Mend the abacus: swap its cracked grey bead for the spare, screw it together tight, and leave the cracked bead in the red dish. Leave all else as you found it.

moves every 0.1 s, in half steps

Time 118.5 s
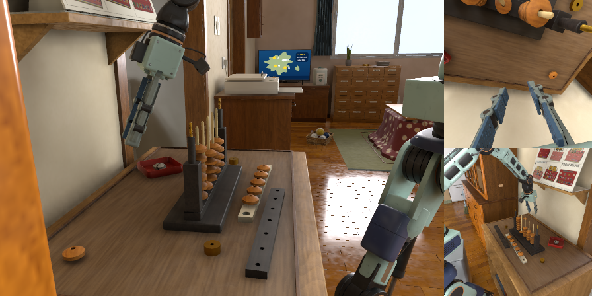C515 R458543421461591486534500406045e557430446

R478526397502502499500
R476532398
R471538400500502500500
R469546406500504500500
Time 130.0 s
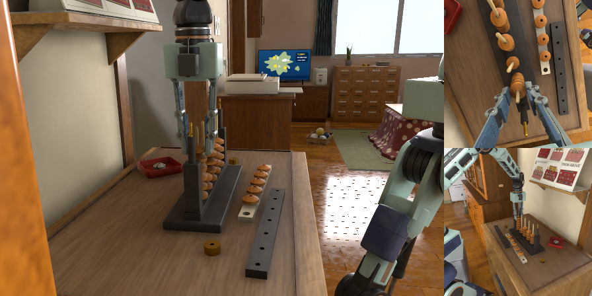C515 R489546419500600500599500483032e558428445

R500462500
R500444500
R500438500e522478507
R500442500
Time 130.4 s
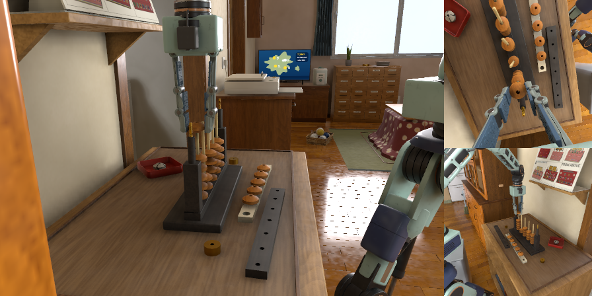C515 R489534419499600501599501483033e562424445

R501452506500500500500
R504472525
R507490548
R508508559
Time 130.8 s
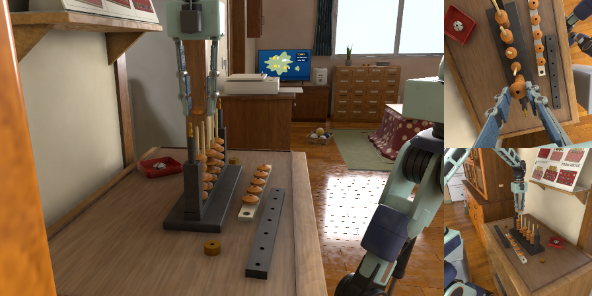C515 R491529426499600500599501483032e566421448

R507514548
R503512528
R500504509
hold
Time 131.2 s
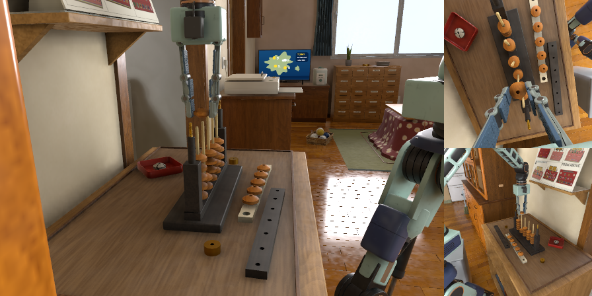C515 R491531431499600500599501483032e567421451

hold
R500506500
R501512502
R500520500
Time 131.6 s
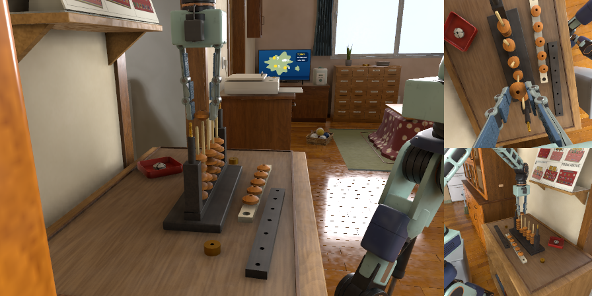C515 R492533431499600501599501483032e566421451

R500528500
R502542499
R502556499
R500566500
